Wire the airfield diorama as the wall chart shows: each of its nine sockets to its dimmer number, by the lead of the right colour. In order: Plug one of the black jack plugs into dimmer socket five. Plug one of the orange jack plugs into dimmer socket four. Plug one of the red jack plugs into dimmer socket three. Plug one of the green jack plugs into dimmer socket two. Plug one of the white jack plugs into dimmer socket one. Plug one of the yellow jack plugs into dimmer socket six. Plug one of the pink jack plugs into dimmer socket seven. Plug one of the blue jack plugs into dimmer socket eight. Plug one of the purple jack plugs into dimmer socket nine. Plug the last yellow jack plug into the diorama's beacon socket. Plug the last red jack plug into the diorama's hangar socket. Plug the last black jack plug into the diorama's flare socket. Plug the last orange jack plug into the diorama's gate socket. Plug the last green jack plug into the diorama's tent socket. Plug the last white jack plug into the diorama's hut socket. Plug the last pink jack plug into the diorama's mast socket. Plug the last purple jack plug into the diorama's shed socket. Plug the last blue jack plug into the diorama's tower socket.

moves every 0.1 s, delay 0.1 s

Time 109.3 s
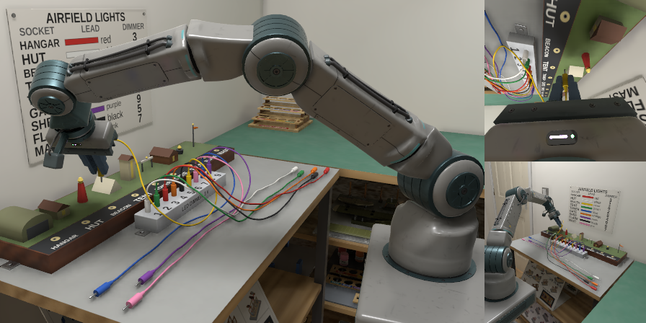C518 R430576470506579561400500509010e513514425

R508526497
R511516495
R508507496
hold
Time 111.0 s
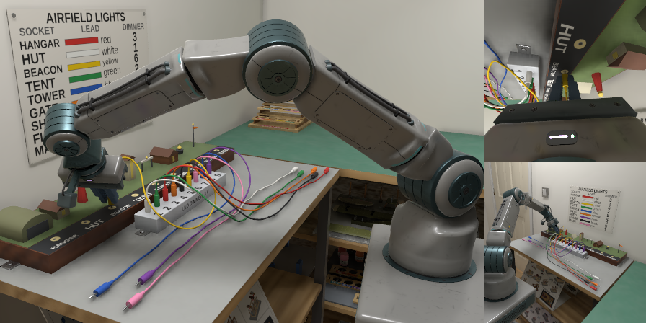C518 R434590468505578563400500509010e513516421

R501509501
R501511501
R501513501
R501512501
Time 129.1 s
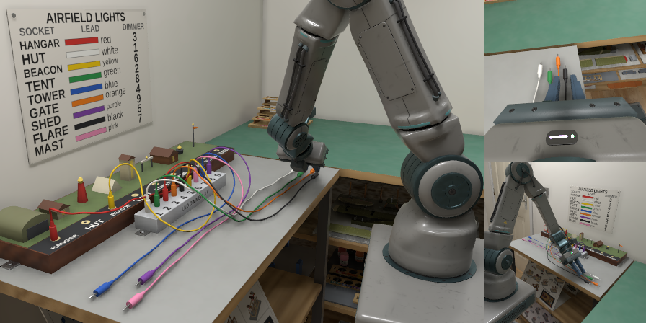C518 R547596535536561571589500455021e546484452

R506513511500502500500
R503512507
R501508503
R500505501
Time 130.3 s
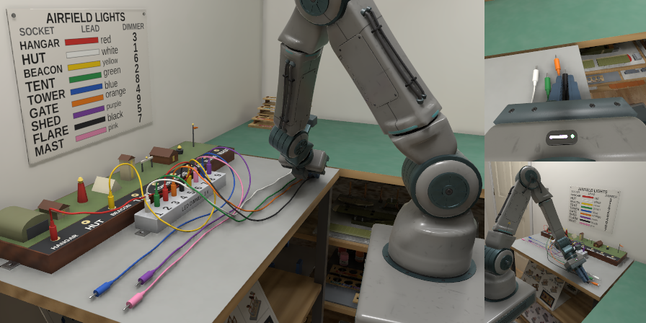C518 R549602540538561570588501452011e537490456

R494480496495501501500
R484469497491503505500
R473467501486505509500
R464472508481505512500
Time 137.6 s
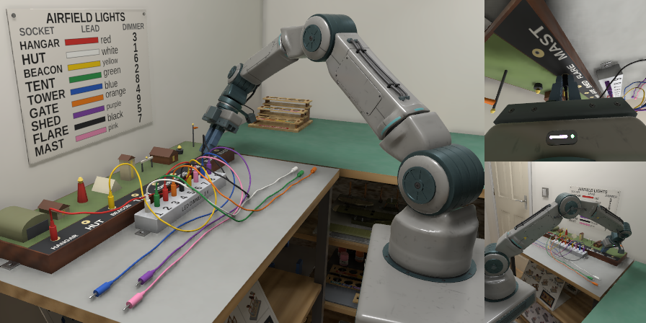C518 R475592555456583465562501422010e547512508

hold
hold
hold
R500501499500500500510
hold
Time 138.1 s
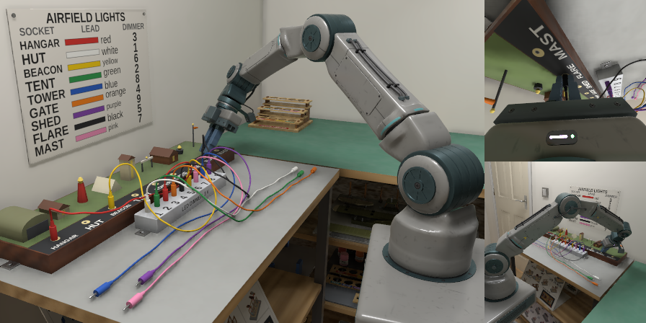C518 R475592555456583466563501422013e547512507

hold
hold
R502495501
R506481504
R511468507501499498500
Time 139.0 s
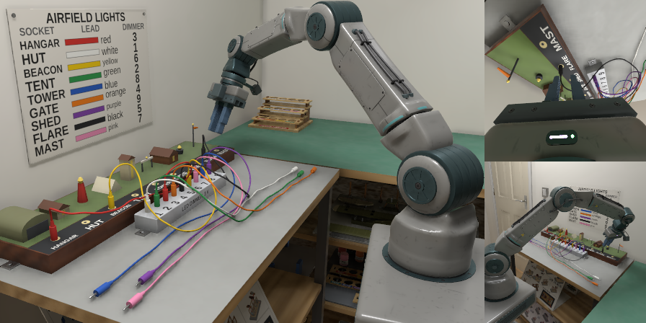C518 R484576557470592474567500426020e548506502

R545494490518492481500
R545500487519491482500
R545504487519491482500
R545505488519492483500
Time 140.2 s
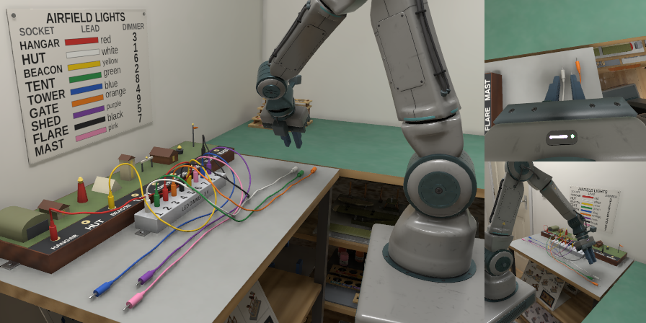C518 R537584543530577556588500453020e560480460

R523526491515494492500
R517521494510496495500e474510496
R509511497e483506497
Re494502498
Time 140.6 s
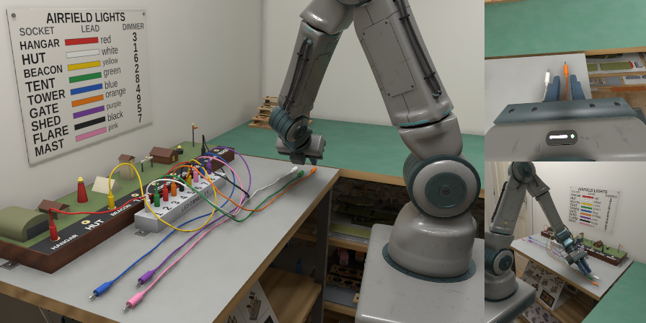C518 R546594540532561572592500460020e551483457

R501500500
hold
hold
R504503510
R508507520
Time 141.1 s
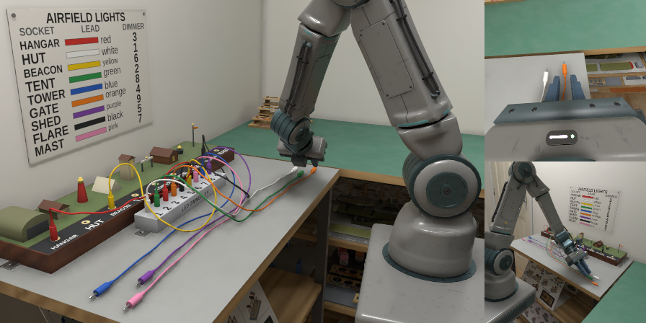C518 R546594540532561572592500460020e549483456

R509512524
R508513519
R505513513
R503512508
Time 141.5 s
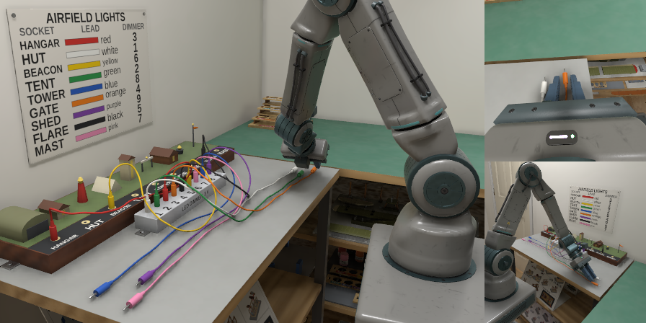C518 R549598549532561572592499460020e543487462

R501510504
R501506501
R500502500
hold
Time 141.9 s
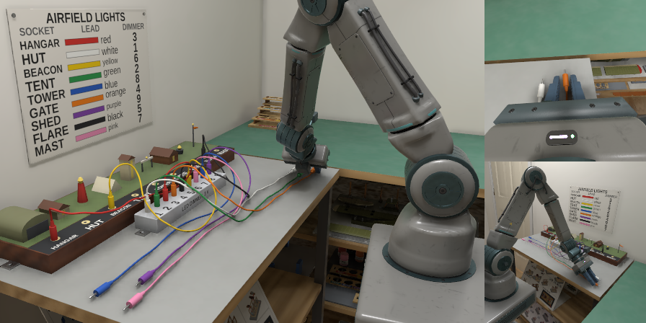C518 R550602551532561572592500460020e539490464

hold
R500501500500499500479
hold
hold
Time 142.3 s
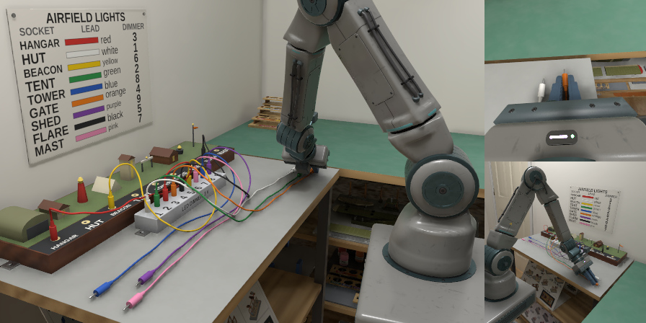C518 R550602551531561573592500461011e539490464

hold
R498493499499501500500
R492478498497501501500
R486463498493502503500
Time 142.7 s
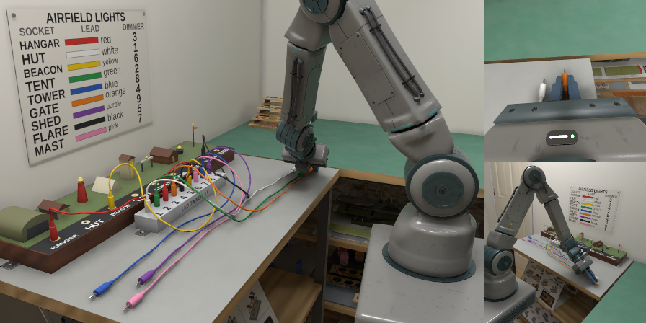C518 R549600551532562572592500460010e540490464

R483455498489503505500
R481452499486504507500
R481450498484504508500
R478452497484504508500
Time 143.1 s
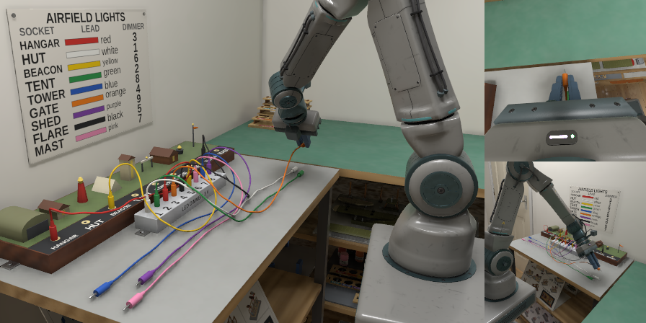C518 R542581550529575560590500456010e559480460

R471456496484504508500
R461465495483504509500
R452476494483505510500
R446487493482505510500
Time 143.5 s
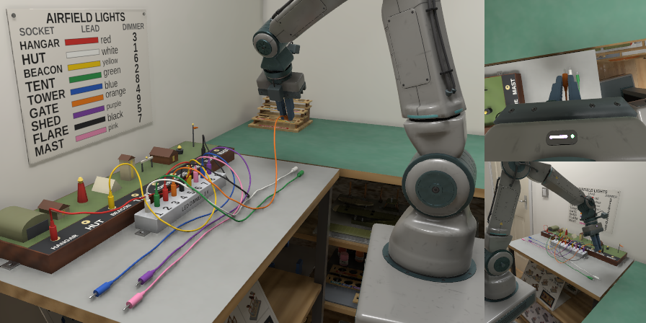C518 R529564548521590539587501451010e566478460

R443494492482505510500
R442497492482505511500
R442498493483505512500
R442499493483505513500
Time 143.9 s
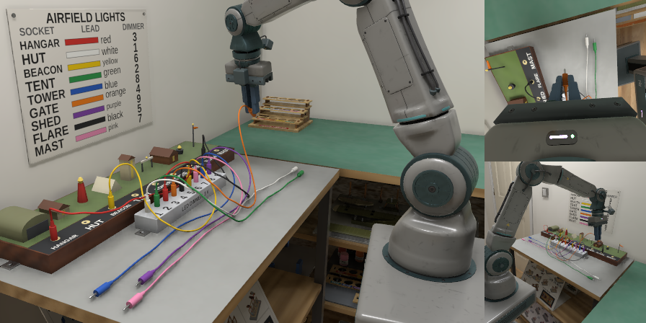C518 R505561544509599513583500445010e555483469

R442499493483505513500
R441499492482506513500
R441500492482506513500
R443501488483506514500
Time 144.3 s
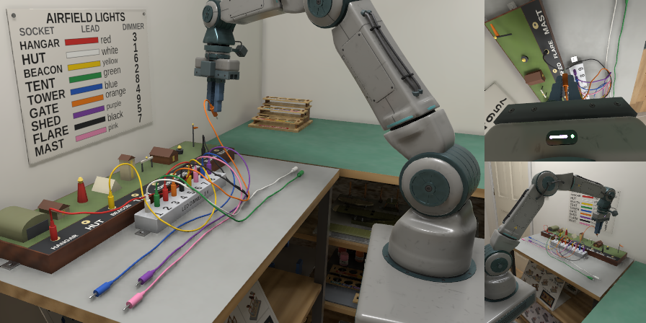C518 R480560541491599488579500439010e545493480

R446502479483506515500
R454507469483506515500
R466516460483506515500
R480528464486506513500
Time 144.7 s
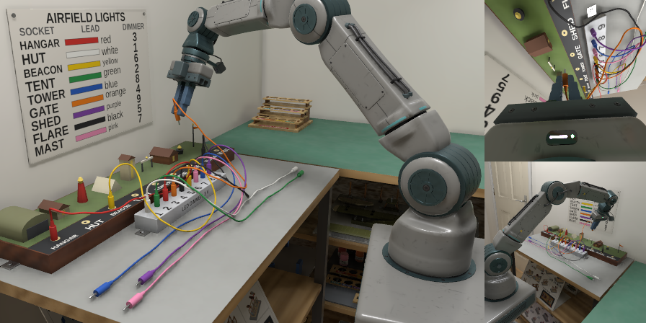C518 R459561531469589467574501433010e539501488

R491541477489505510500e504498501
R498548490493503506500
R502546495
R506535496
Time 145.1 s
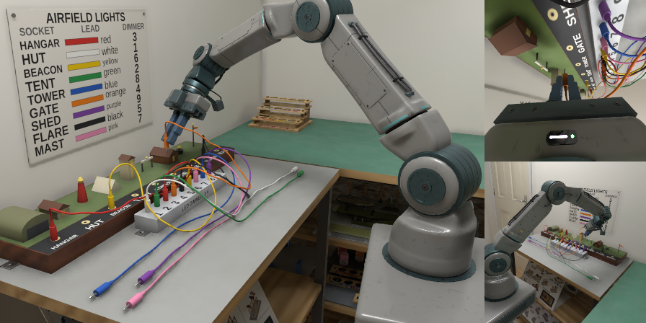C518 R455578522456579457571501429010e540501489

R510524496
R510514497500501500500
R506506498
hold
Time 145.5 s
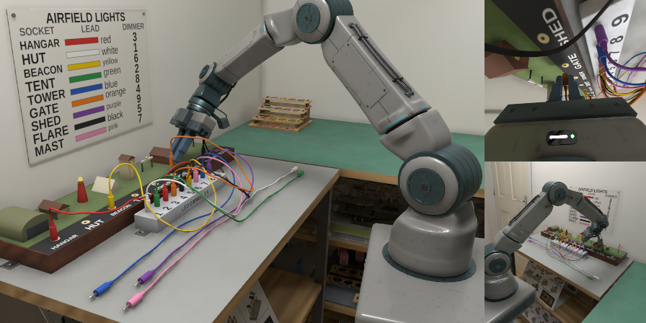C518 R459587521456579457570501429010e541502491

hold
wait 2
R500501500
R500503500
R499504500
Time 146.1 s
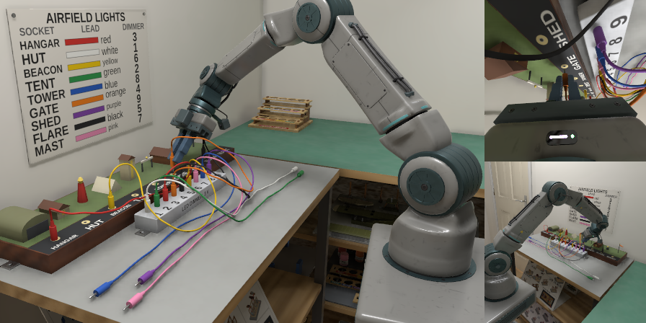C518 R459587521456579457570501429010e541502491

R499505500
R500506500
R501506500
R500507500
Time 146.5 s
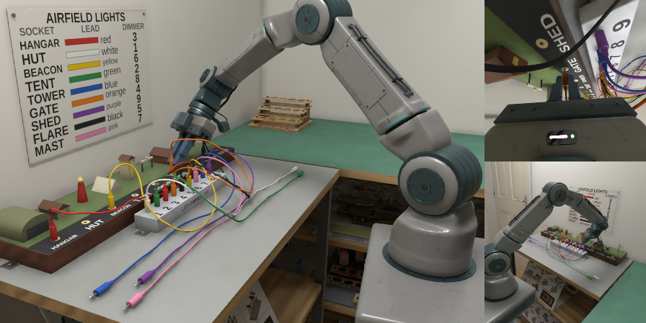C518 R459589521456579457570501429010e540502491

R500508499
R500509499
R500508499
R500510499500499499500
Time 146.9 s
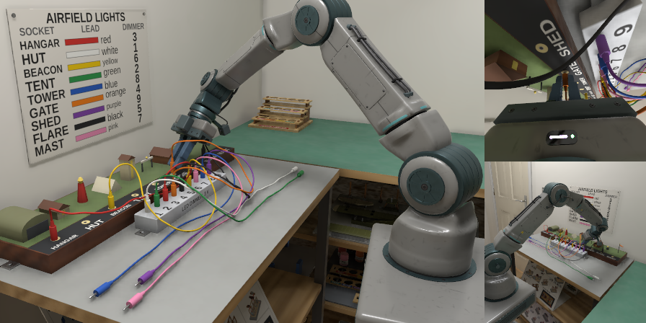C518 R459591521455578457570501429010e540503492

R500512499
R500513499
R500500500500500500500
R500500500500500499500
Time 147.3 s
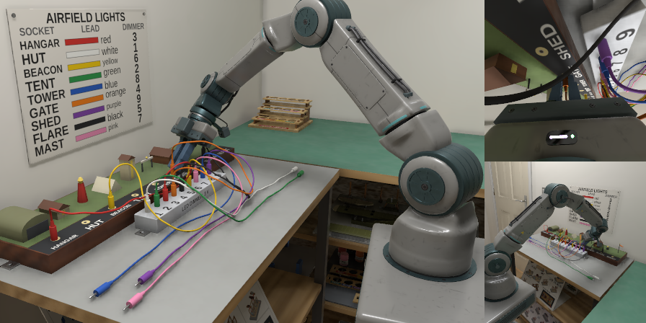C518 R459592521455578456571501429010e540504493

hold
hold
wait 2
R500501499500500500510
R500501499500500499500
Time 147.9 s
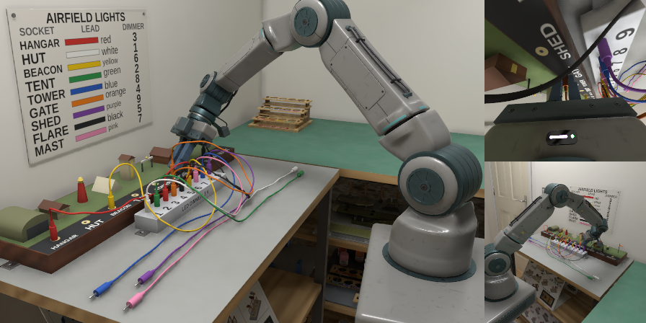C518 R459592521456578456571501429010e540504493

R500500500
R503488504
R508473508
R516460511505499496500
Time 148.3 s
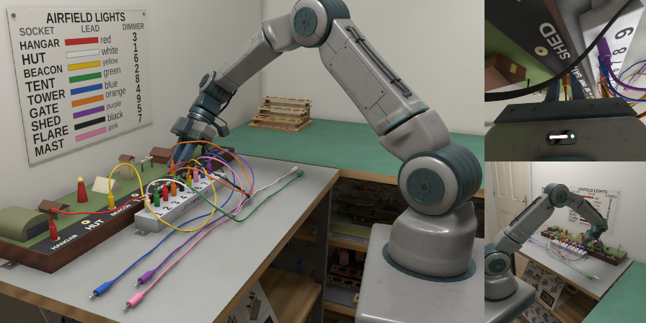C518 R459591521456579456571500429020e540503492

R524457512512496489500
R533459510517495484500
R541466509519494482500
R548475508520494482500
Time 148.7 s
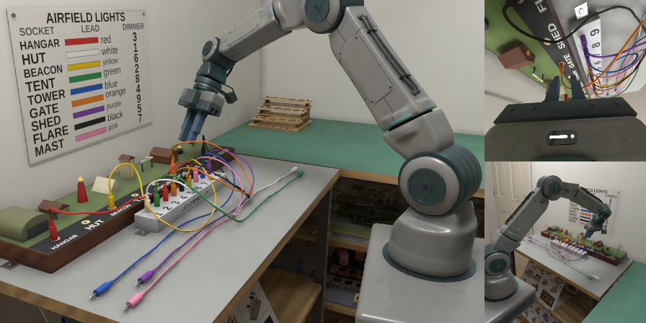C518 R468574526469589467574501432020e545495484

R552484507521494482500
R555492506522494482500
R556497507522494482500
R556501507522494483500
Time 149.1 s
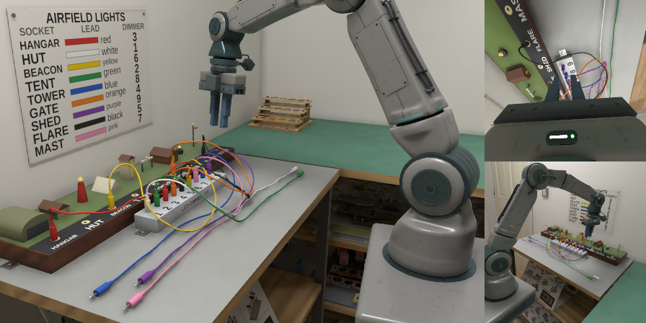C518 R490566529494600494579501439020e552485471

R555503506522494484500
R554508506523494484500
R552515505523494484500
R546526505523494485500
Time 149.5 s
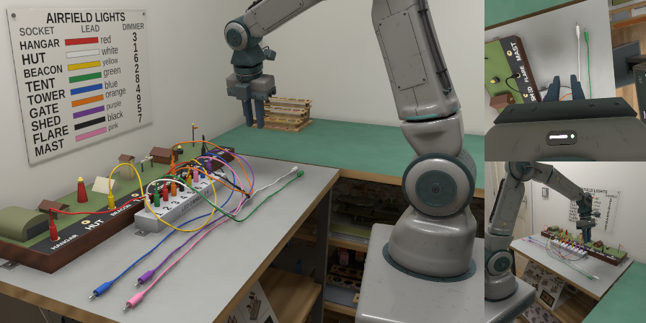C518 R512567532516595526584501446020e562479460

R539535504524494486500
R531541503523494487500
R524542501521494488500
R520538501517495490500
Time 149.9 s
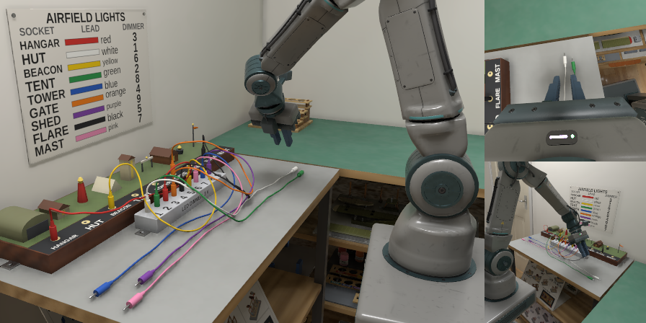C518 R529580534530577557588501453020e561478455

R516532500513497493500e462515497
R511520500507498497500e474511497
hold
R501501500
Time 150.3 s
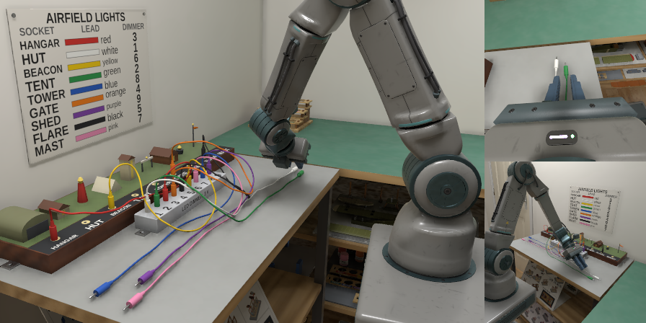C518 R536593534533561572590500457020e547484455

hold
hold
hold
R505504510
R509508519500501500500
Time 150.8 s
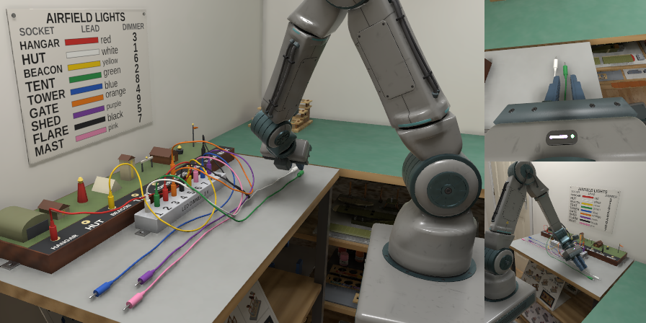C518 R536594534533561572591501458020e547484455

R510512521
R508513517
R506513511
R504512507
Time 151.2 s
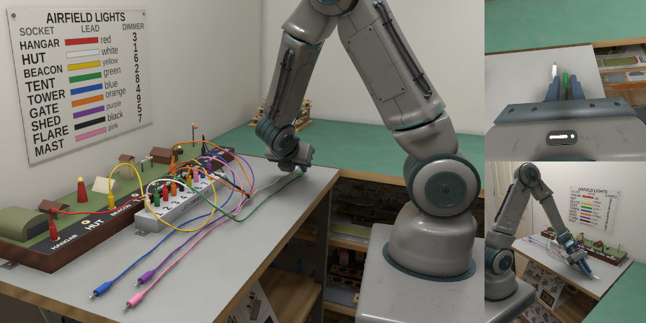C518 R539598542534561572590500457020e542487459

R501509503
R500506501
hold
hold
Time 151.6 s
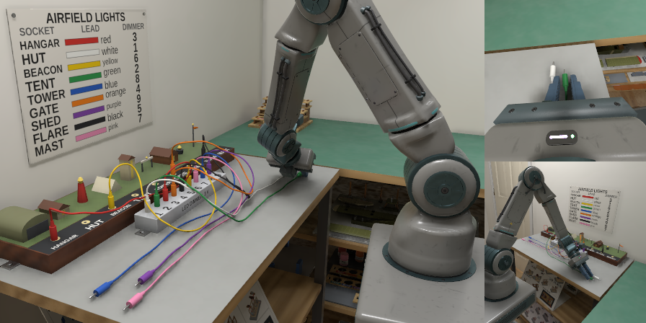C518 R540602544534561572590500457021e538490461

R500501500500500500479
hold
hold
R500501500499500500500
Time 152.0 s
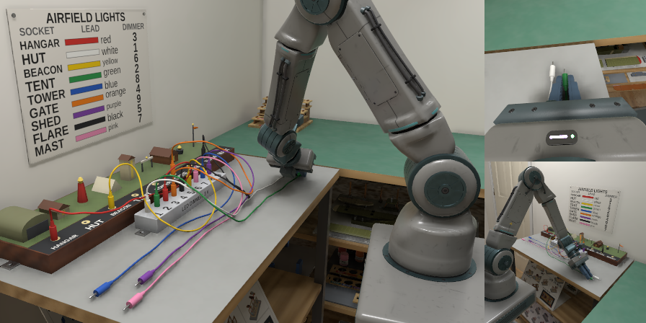C518 R541602544534561572590500457011e538490461

R499499500
R494486498498500501500
R488469495496501502500
R485457494492502504500
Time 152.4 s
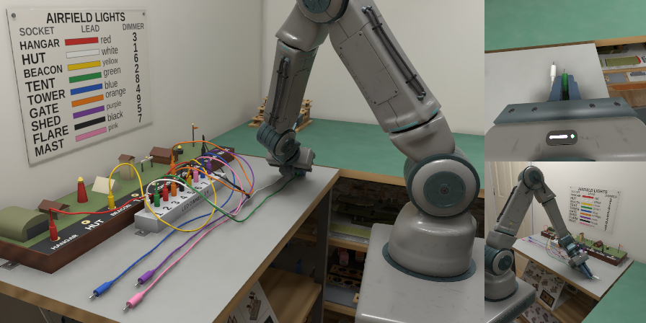C518 R539600543534562571590500457010e540489460

R483452494488503506500
R482450494486504507500
R481450492486504507500
R475454490486503508500
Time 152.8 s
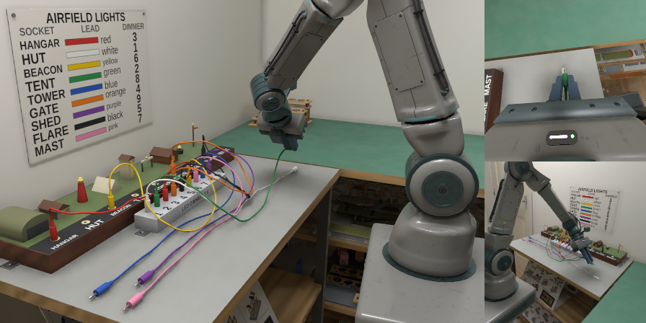C518 R533581541531574559588500453010e559479457

R468460488486503508500
R458472484485504508500
R451484480484504509500
R447492478484504510500
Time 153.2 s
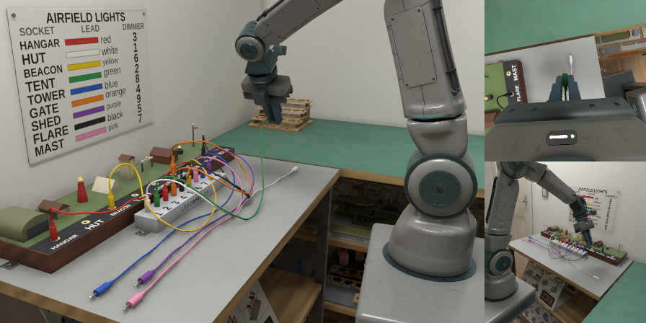C518 R520564535524588541586500449010e565478457

R446495478484504510500
R444498478484504511500
R444499478484504511500
R445498478484505511500
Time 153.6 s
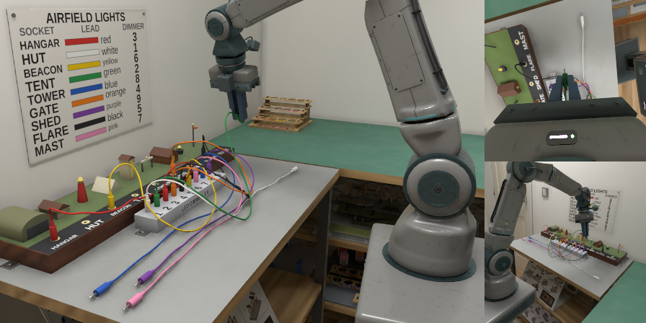C518 R497561526512598518583500444010e556481461

R445498477484505512500
R445499477484505512500
R445499478484504512500
R444500478485505513500
